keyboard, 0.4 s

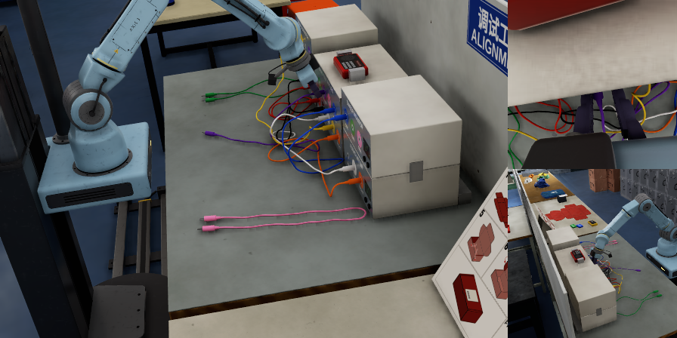R 84 764 1689, 40 91 6, 13 1 -99, 24. Base. Camera 889, -6 51 86, 99 11 0

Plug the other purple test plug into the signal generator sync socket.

> a55 r24 s2
